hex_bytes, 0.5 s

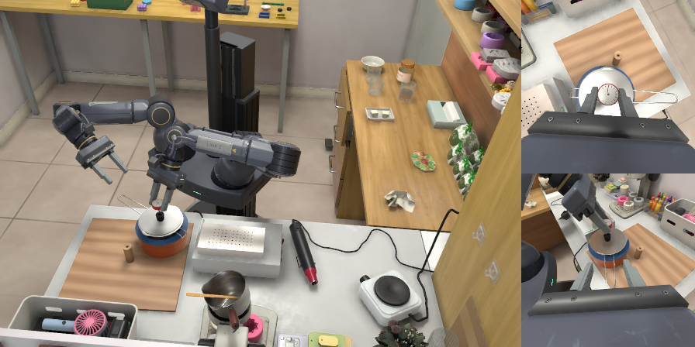R -420 961 1111, 69 56 -46, -55 0 -83, 55. L -278 995 1018, -28 87 -41, -82 0 57, 36. Base. Camera 1165, 2 65 76, 100 -3 0

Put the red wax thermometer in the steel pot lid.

8017FE8078008008008017397F99508067EA7FFB49800800800
